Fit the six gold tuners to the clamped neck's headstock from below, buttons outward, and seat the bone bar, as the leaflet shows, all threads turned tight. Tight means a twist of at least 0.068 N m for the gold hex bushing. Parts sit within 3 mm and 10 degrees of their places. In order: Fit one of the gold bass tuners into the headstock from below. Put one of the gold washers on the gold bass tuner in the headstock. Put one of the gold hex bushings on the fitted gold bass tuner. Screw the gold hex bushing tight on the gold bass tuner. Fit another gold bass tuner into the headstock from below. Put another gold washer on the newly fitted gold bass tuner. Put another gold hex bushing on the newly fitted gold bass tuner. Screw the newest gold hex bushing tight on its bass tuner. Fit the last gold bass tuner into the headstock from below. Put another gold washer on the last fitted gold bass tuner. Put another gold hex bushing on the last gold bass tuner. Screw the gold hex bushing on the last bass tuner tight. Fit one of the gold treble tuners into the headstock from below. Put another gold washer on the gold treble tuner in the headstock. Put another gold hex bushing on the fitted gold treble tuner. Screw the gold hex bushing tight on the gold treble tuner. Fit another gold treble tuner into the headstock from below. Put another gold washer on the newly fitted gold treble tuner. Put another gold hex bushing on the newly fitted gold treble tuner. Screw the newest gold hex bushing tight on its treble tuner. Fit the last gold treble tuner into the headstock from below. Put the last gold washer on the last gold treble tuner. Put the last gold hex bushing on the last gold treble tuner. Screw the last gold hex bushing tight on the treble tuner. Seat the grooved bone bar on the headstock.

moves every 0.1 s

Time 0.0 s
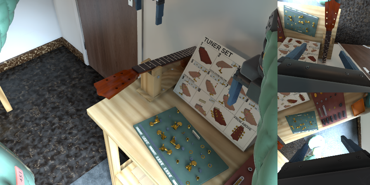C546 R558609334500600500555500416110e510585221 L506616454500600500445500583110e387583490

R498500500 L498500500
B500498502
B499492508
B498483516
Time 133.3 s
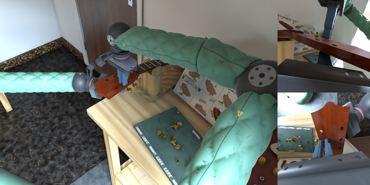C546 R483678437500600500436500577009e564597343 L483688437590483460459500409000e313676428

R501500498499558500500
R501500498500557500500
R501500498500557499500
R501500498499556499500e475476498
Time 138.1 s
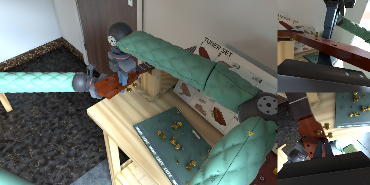C546 R483678437499600500554500416009e575627351 L483688437590483460459500409000e313676428

R501499498500556499500
R501499498500557499500e494485499
R501499498500557500500
R501499498500557500500e493484499
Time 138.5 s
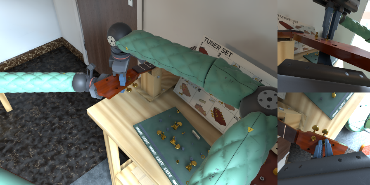C546 R483678437500600501477500403009e574621349 L483688437590483460459500409000e313676428

R501499498500556500500
R501499498500557499500e491482499
R501499498500557499500
R501499498499556499500e490482499 L501496498
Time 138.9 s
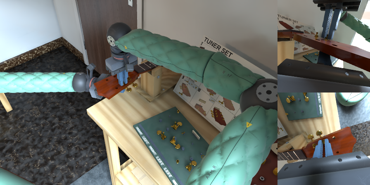C546 R483678437500600500414500449009e571613347 L483688437590483460459500409000e313676428

R501499498500557500500
R501499498500557500500e488479498
R501499498500556499500
R501499498499557499500
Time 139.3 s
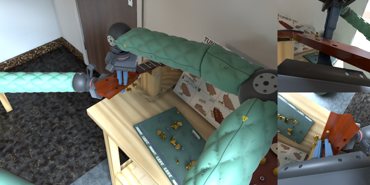C546 R483678437500600500404500528009e568604345 L483688437590483460459500409000e313676428

R501499498500556500500 L500497499
R501499498500556500500e485480498
R501499498500555499500 L501497498
R501499498499556499500
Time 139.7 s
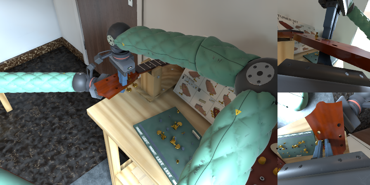C546 R483678437500600500453500588009e563595343 L483688437590483460459500409000e313676428

R501499498499556500500
R501499498500556500500e478476498
R501499498500555499500
R501499498500548499500
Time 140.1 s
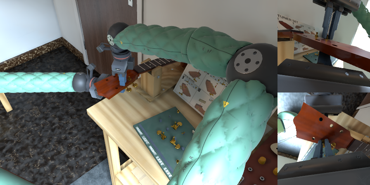C546 R483678437499600500530500595009e555584340 L483688437590483460459500409000e313676428

R501499498500528499500
hold
R501499498500501500500
hold
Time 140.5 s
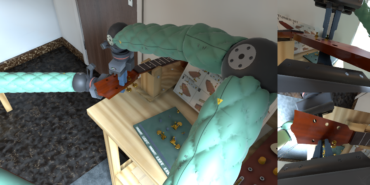C546 R483678437500600500545500589009e552581339 L483688437590483460459500409000e313676428

hold
R501499498500476500510
R501499498500451500507 L500496498
R501499498500439500500
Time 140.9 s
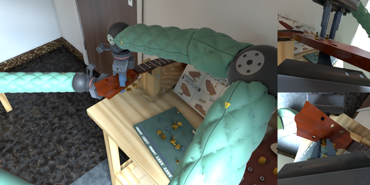C546 R483678437500600500503500600019e556585340 L483688437590483460459500409000e313676428

R500500498500438500500
R500500499500439500500e516531512
R500500499500440500500 L501497499
R500500498501439500500 L501497498
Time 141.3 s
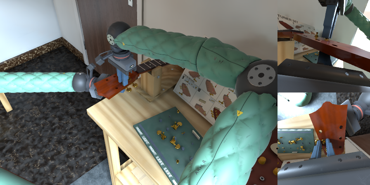C546 R483678437500600499425501566016e564597343 L483688437590483460459500409000e313676428

R500501498500438500500e512529510 L501497498
R500501498500440500500
R500500499500440500500
R501501498500440501500e509526509
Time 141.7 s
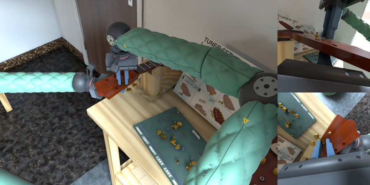C546 R483678437501600500401501486016e569607346 L483688437590483460459500409000e313676428

R501500498500441501500
R500500498500441500500
R500500499501443500500e504523508
R500500499500442500500
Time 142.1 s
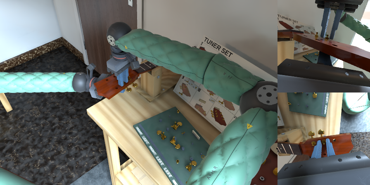C546 R483678437500600500437500423016e572616348 L483688437590483460459500409000e313676428

R500500498500443500500
R500501498500442500500e503521507
R500500498500442501500
R500500498500442501500e502518506 L501496498
